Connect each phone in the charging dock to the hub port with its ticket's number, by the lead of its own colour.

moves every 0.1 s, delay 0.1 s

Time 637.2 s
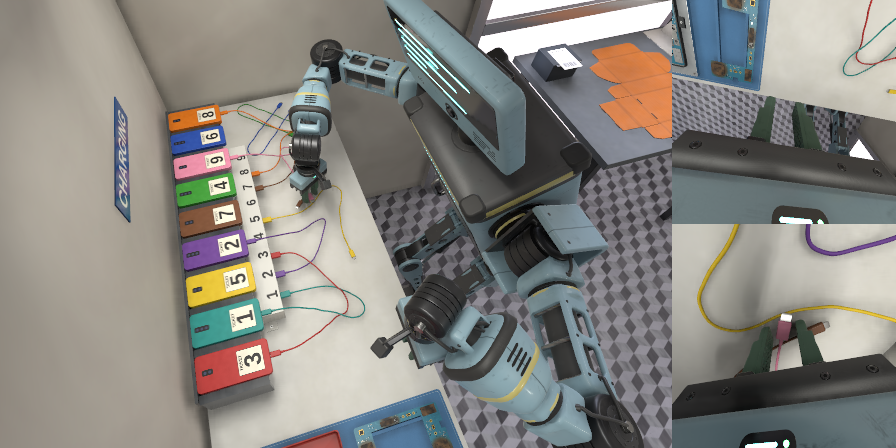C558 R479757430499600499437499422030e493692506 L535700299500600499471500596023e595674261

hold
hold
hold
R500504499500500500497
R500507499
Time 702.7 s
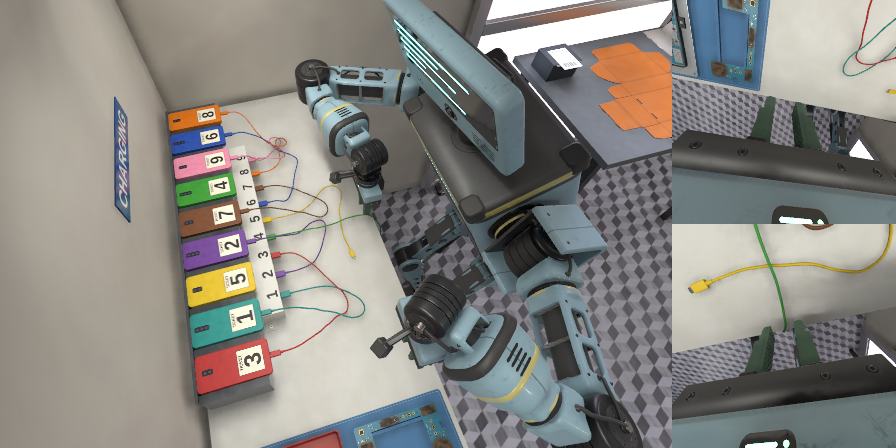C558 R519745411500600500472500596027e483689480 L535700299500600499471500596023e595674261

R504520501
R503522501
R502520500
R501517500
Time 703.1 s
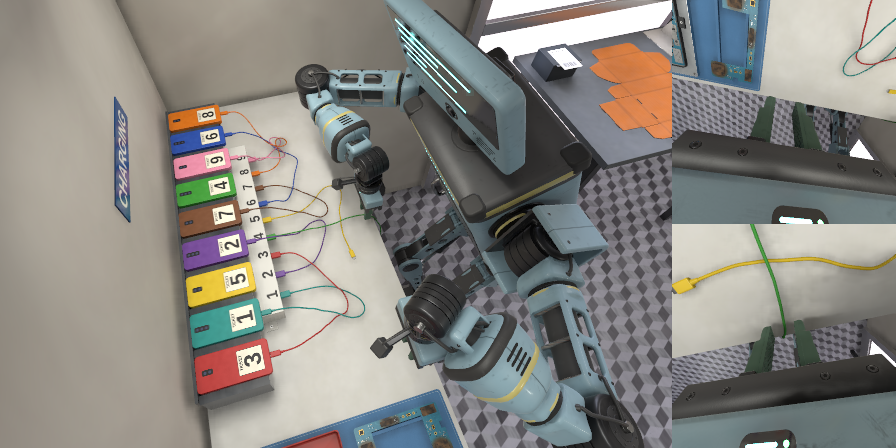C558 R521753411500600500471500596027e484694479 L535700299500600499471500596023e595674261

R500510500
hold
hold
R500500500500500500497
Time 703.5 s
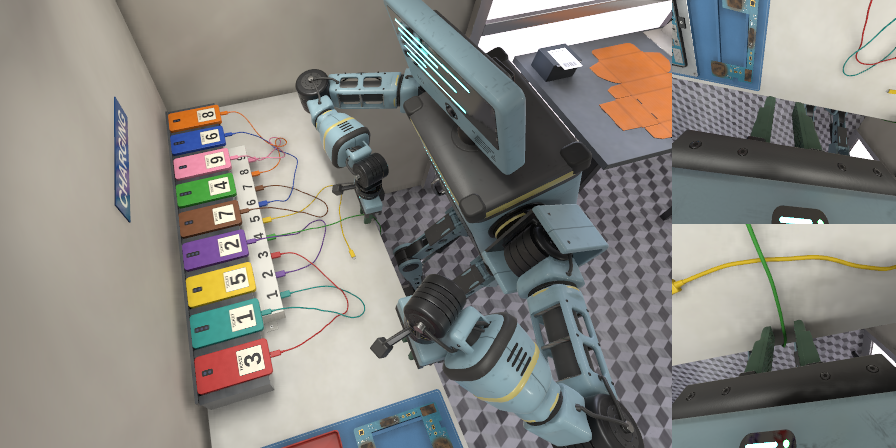C558 R521758411500600500471500596027e484697479 L535700299500600499471500596023e595674261

R500500500500500500496
hold
R500500500500500500497
hold
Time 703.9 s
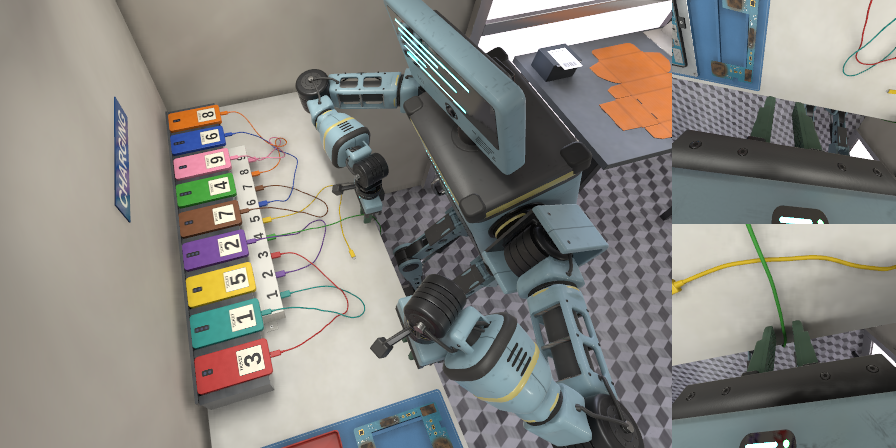C558 R521758411500600500471500596023e484697479 L535700299500600499471500596023e595674261

R500500500500500500497
hold
R500500500500500500497
hold
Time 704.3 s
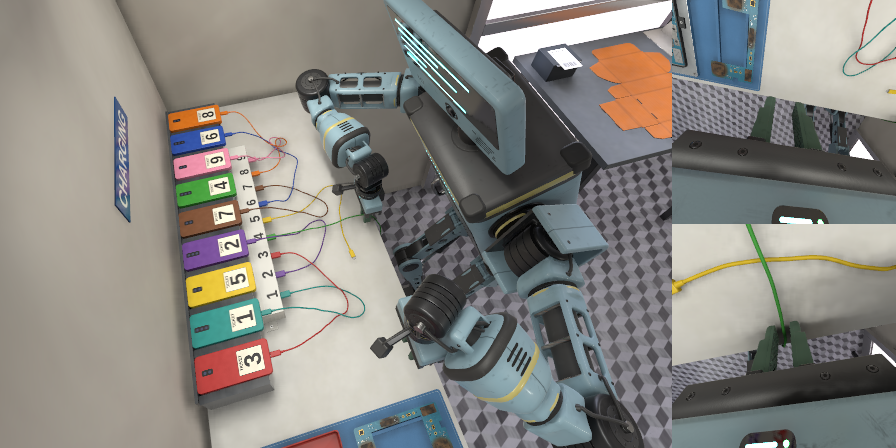C558 R521758411500600500471500596017e484697479 L535700299500600499471500596023e595674261

R500500500500500500497
hold
R500500500500500500497
hold
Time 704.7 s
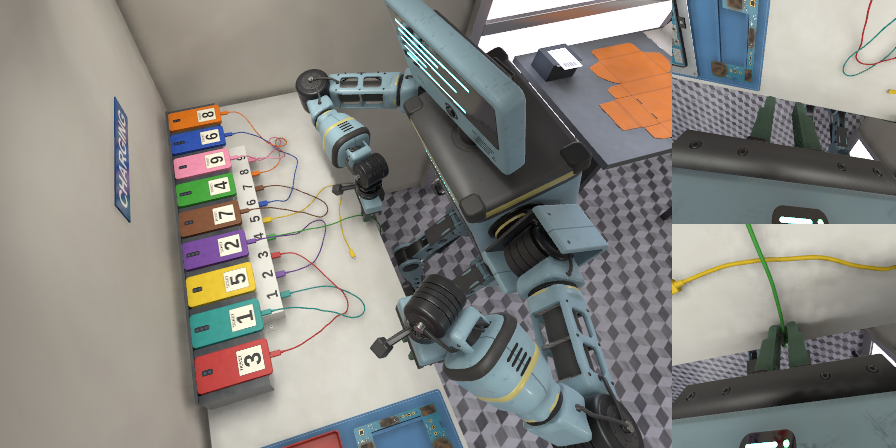C558 R521758411500600500471500596011e484697479 L535700299500600499471500596023e595674261

R500500500500500500497
hold
hold
hold
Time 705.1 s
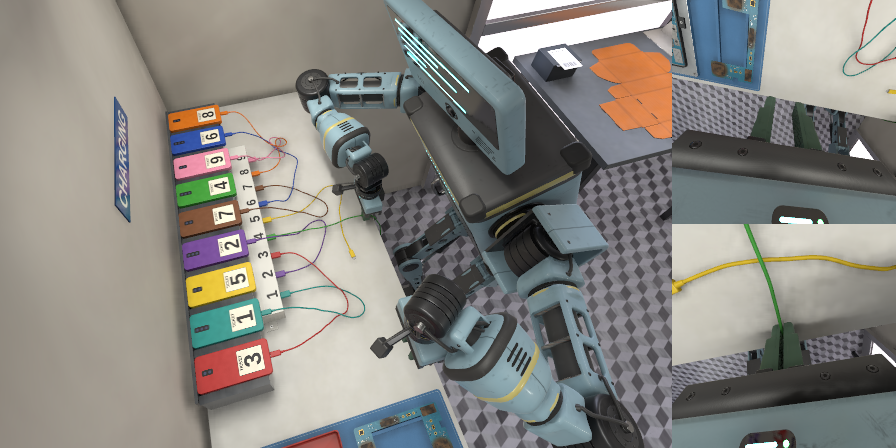C558 R521758411500600500471500596002e484697479 L535700299500600499471500596023e595674261

hold
R500500500500500500508
R500495501
R498483504500499500508
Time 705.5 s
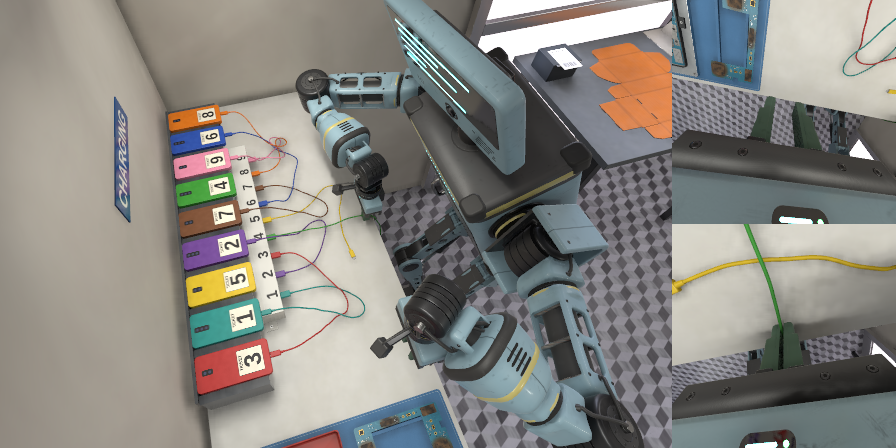C558 R521758411500600500471500596003e484697479 L535700299500600499471500596023e595674261

R496472506500498500500
R495465506500497500500
R493462505500496500500e501473508
R490462504500493500500e502473510
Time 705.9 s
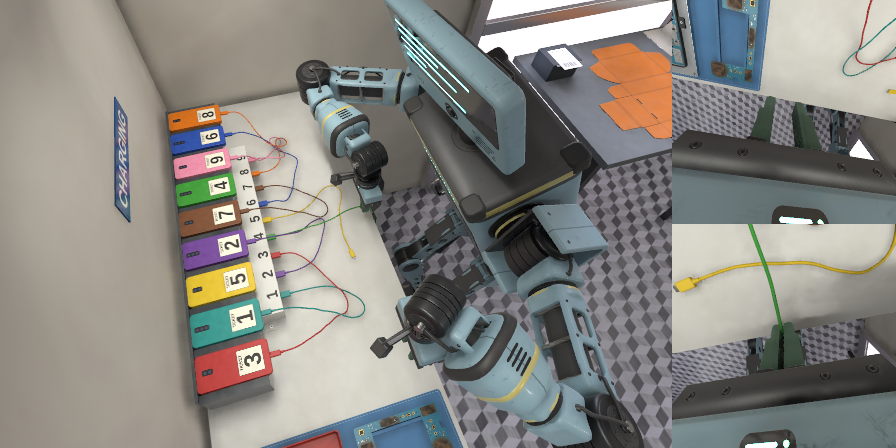C558 R519746413500600499469501595003e484690482 L535700299500600499471500596023e595674261

R485465502500490500500e503477510
R479468499500486500500
R474470497501483500500
R471472495500481500500
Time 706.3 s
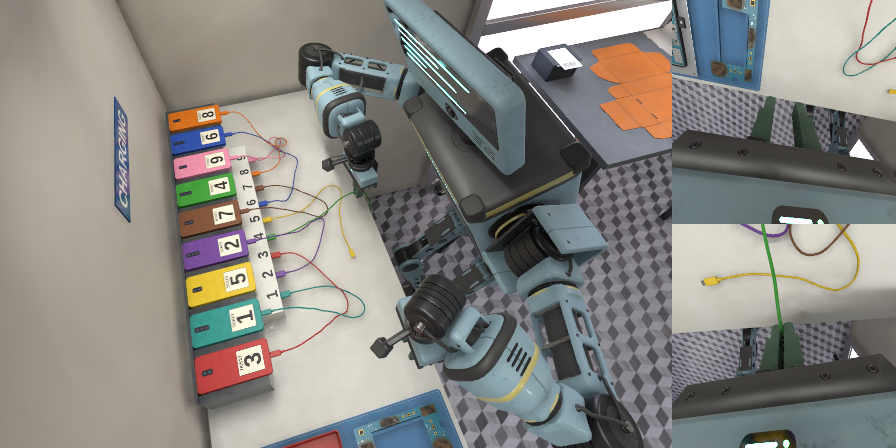C558 R513731414500600499455501589003e485680487 L535700299500600499471500596023e595674261

R471474494500480500500
R471474495500480501500
R470474495500480501500
R470474495500480501500
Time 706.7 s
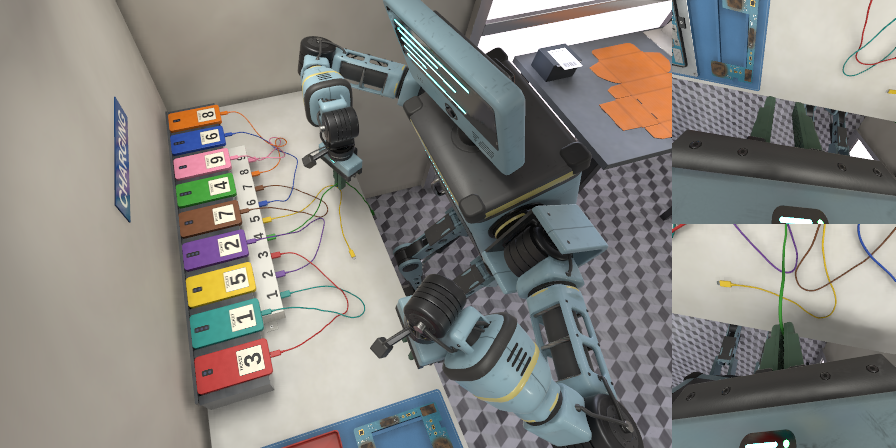C558 R500718412501600500430501572003e486676487 L535700299500600499471500596023e595674261

R471476500500478501500
R473481510500476501500e505487511
R481493517500478501500e507488519
R497510518500483501500e507500520
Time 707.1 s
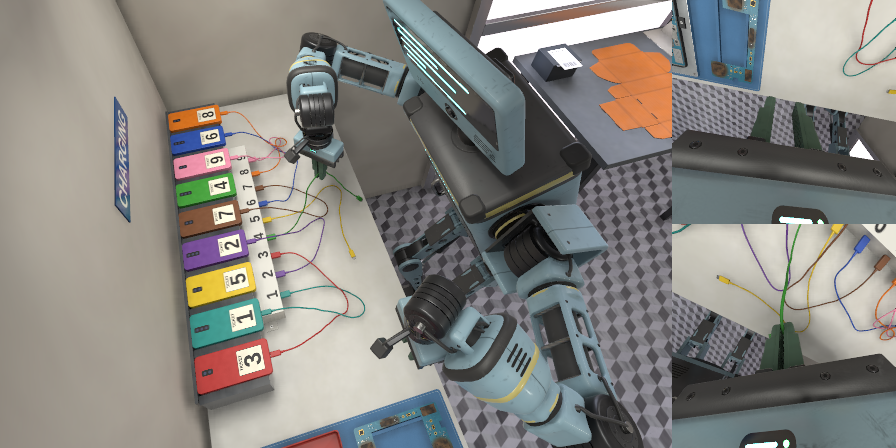C558 R487708413500600500411500545003e487672488 L535700299500600499471500596023e595674261

R512524512500489500500
R521529501500495500500
R524530493500498500500
R525530490
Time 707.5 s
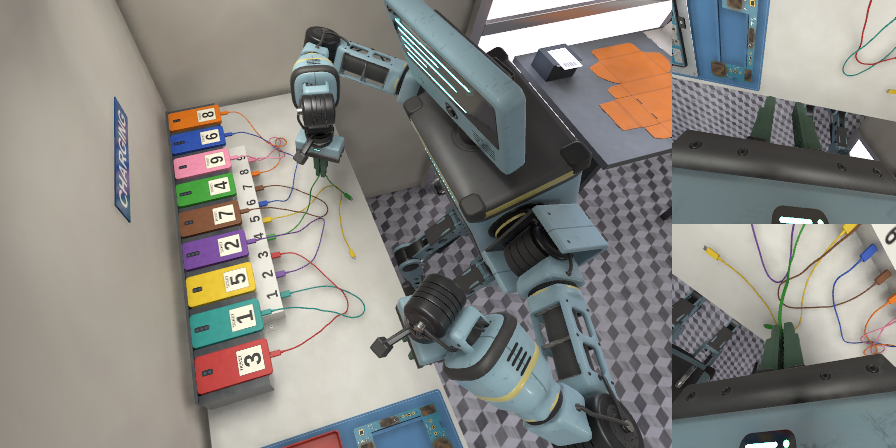C558 R490716418500600499404500528003e488675494 L535700299500600499471501596023e595674261

R523532490500498499500
R520533491500496499500
R516535491500494500500
R513536490500492500500
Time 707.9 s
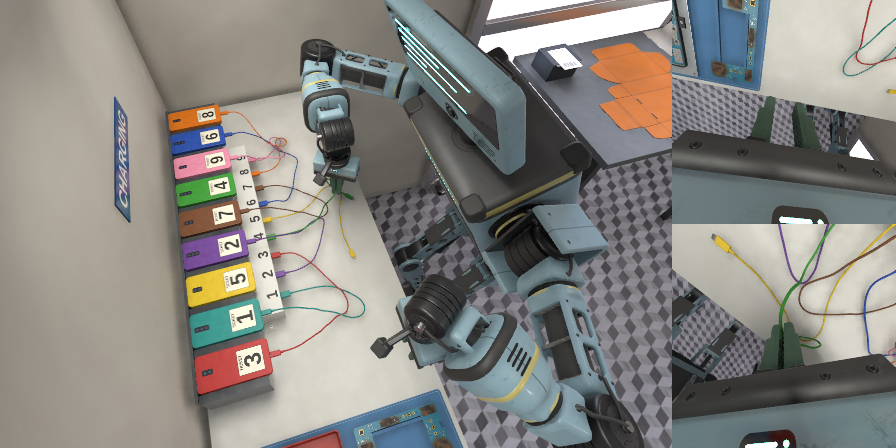C558 R500730413500600500403500525003e486681489 L535700299500600499471500596023e595674261

R511537491500491500500e497518488
R509538492500492500500e498523490
R506537494500494500500e500527492
R504533497500496500500e501522496
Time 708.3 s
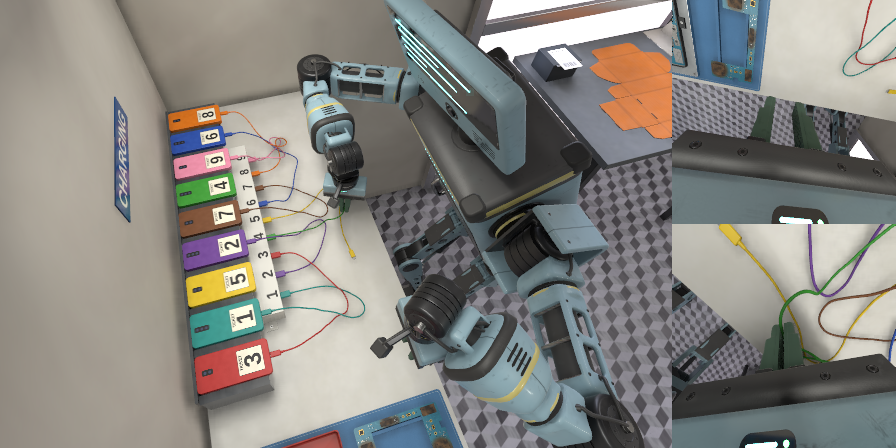C558 R505747409500600500401500512003e484691484 L535700299500600499471500596023e595674261

R501524499
R500511499499499500500
R500502500
hold
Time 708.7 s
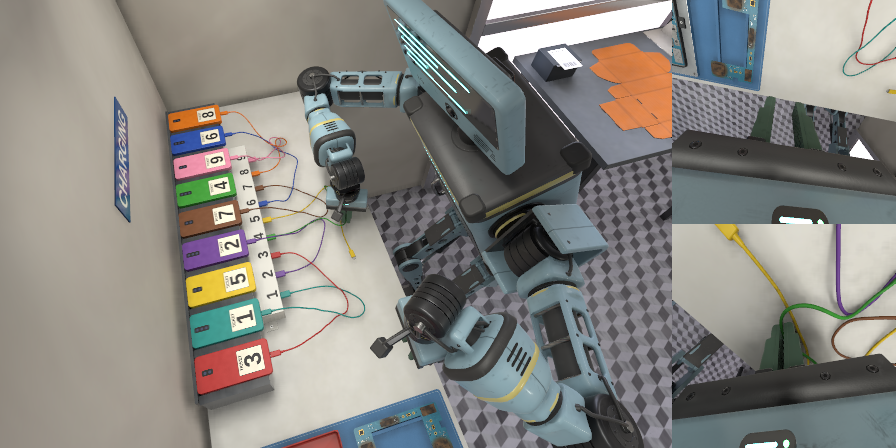C558 R506757408500600500400500508003e485698483 L535700299500600499471500596023e595674261

hold
hold
hold
hold
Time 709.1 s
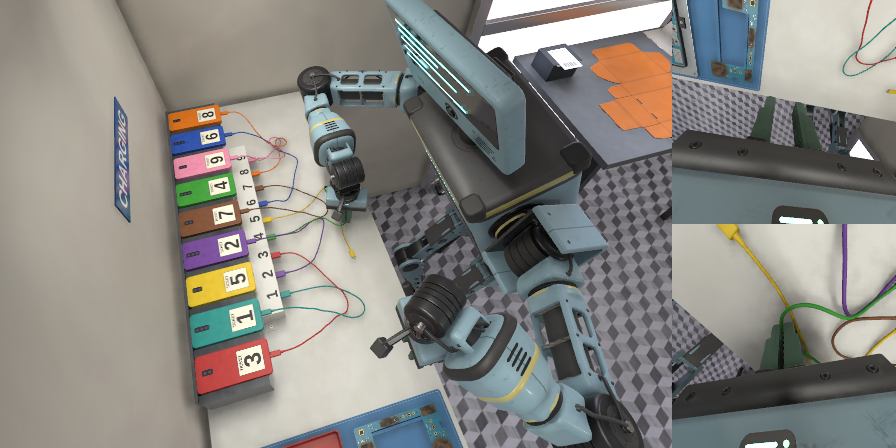C558 R506757409500600499400500508003e485698483 L535700299500600499471500596023e595674261

hold
hold
hold
hold
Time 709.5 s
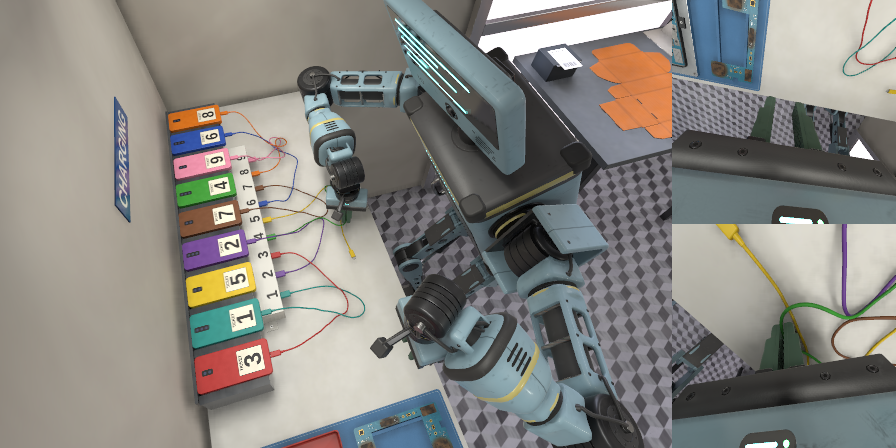C558 R506757409500600499400500508003e485698483 L535700299500600499471500596023e595674261

hold
hold
hold
hold
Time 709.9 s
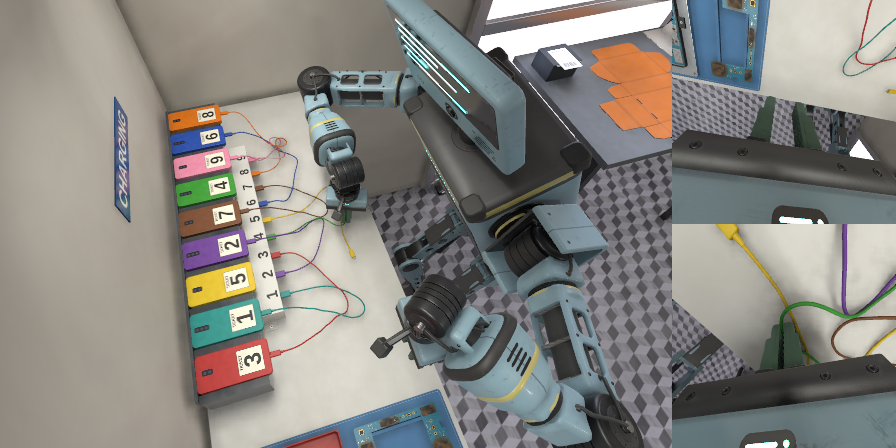C558 R506757409500600499400500508003e485698483 L535700299500600499471500596023e595674261

hold
hold
hold
hold
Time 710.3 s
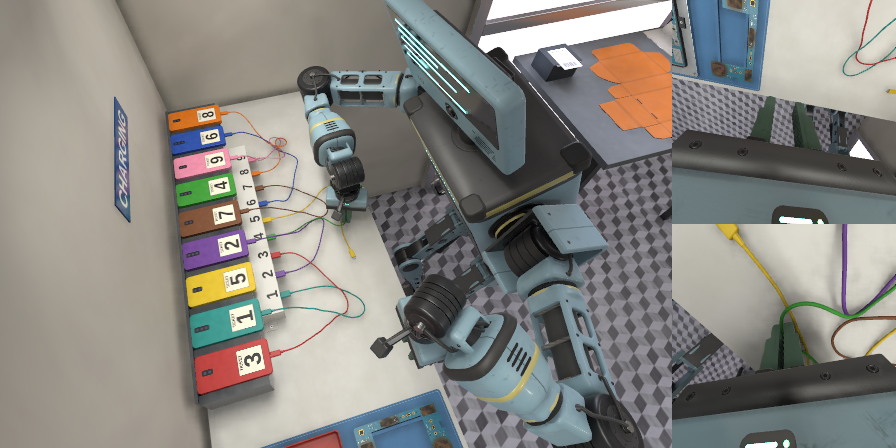C558 R506757409500600499400500508003e485698483 L535700299500600499471500596023e595674261

hold
hold
hold
hold
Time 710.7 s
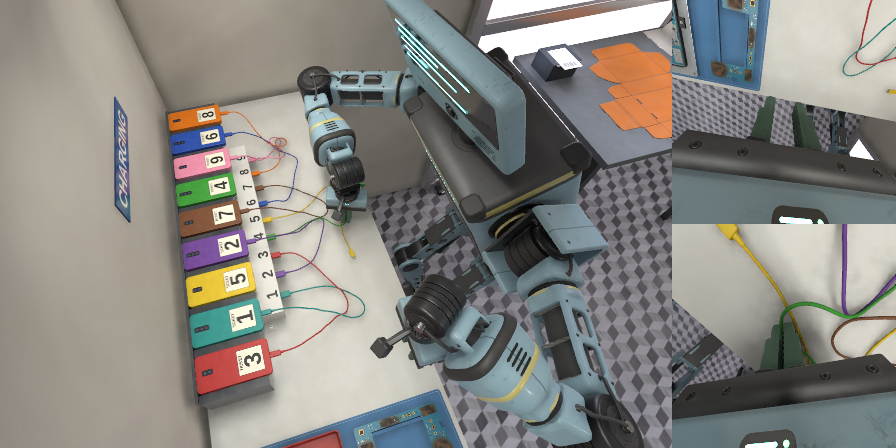C558 R506757409500600499400500508003e485698483 L535700299500600499471500596023e595674261

hold
hold
hold
hold
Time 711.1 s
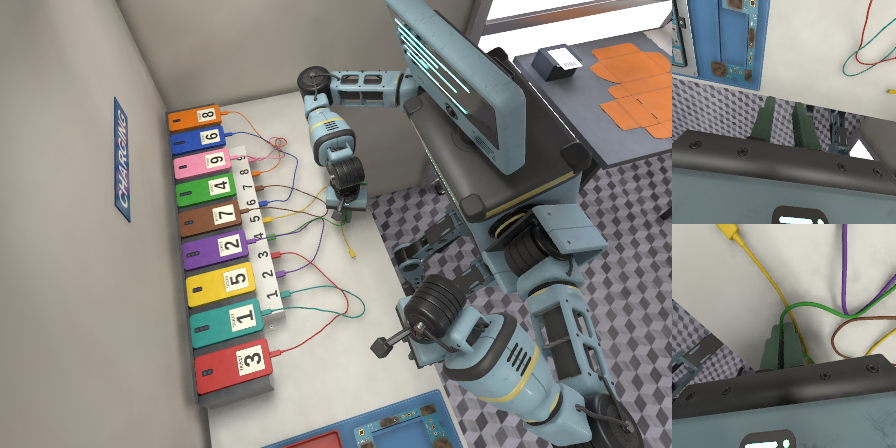C558 R506757409500600499400500508003e485698483 L535700299500600499471500596023e595674261

hold
hold
hold
hold
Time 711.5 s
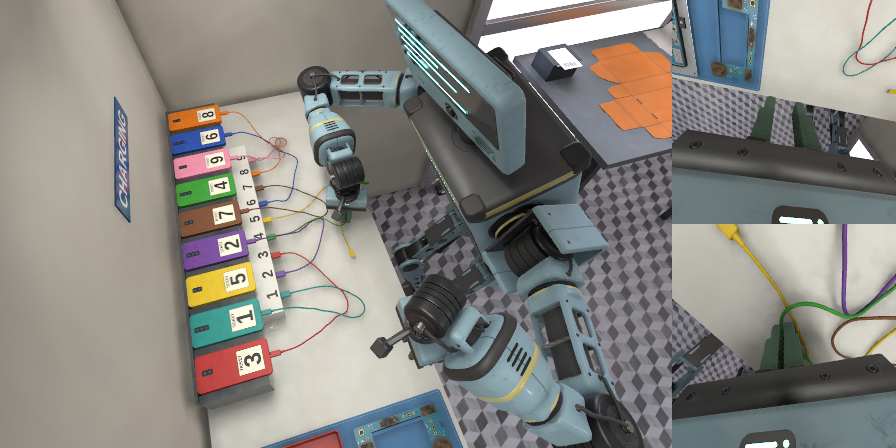C558 R506757409500600499400500508003e485698483 L535700299500600499471500596023e595674261

hold
hold
hold
hold
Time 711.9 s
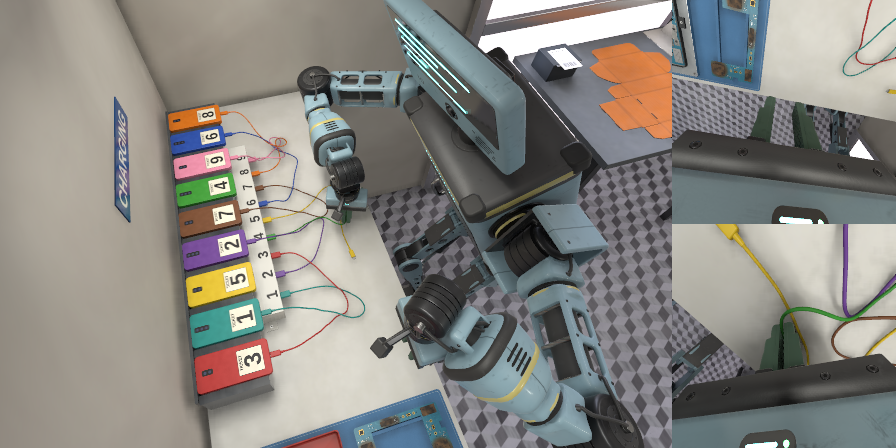C558 R506757409500600499400500508003e485698483 L535700299500600499471500596023e595674261

hold
hold
hold
hold
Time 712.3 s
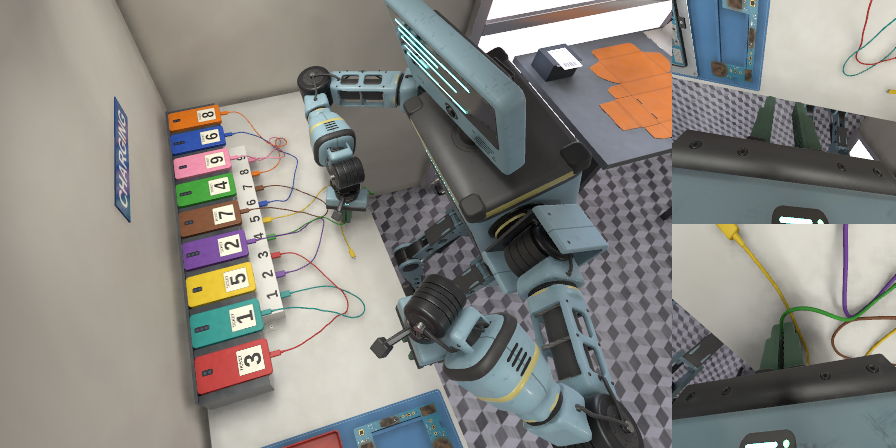C558 R506757409500600499400500508003e485698483 L535700299500600499471500596023e595674261

hold
hold
hold
hold
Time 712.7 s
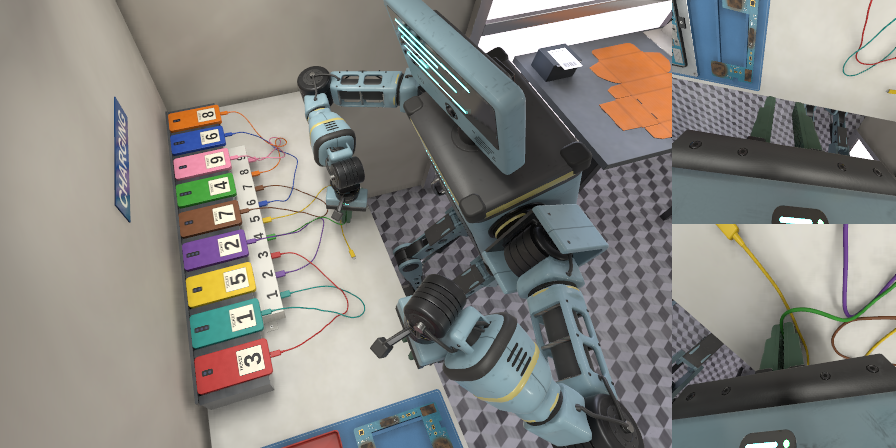C558 R506757409500600499400500508003e485698483 L535700299500600499471500596023e595674261

hold
hold
hold
hold
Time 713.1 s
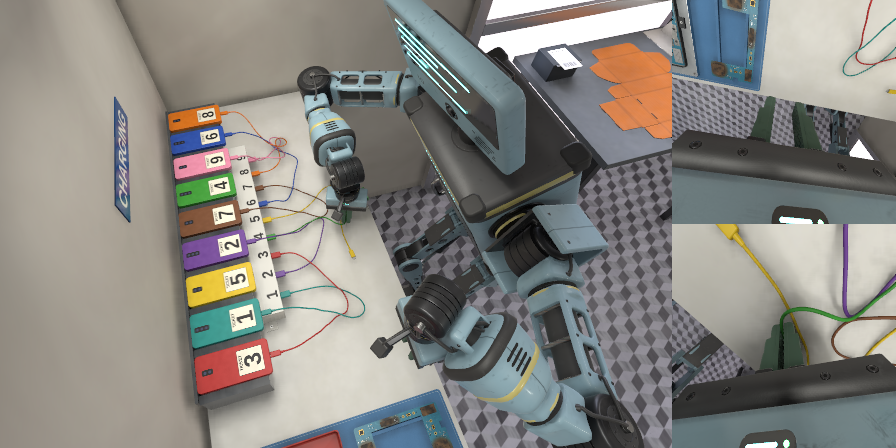C558 R506757409500600499400500508003e485698483 L535700299500600499471500596023e595674261

hold
hold
hold
hold
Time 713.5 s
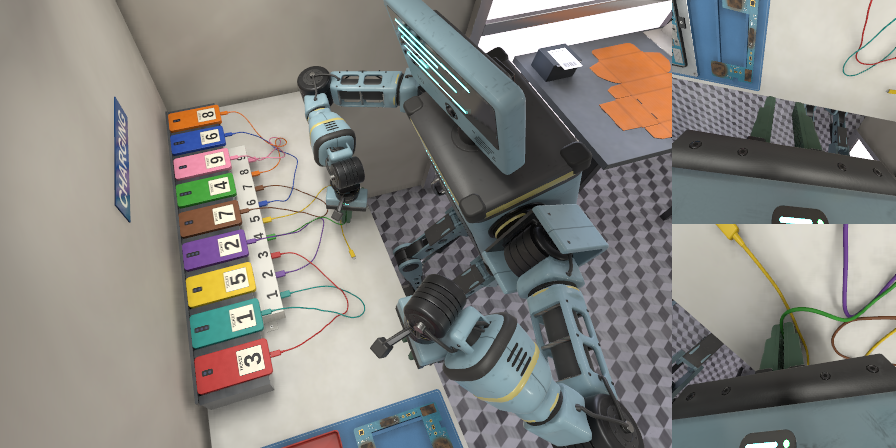C558 R506757409500600499400500508003e485698483 L535700299500600499471500596023e595674261

hold
hold
hold
hold
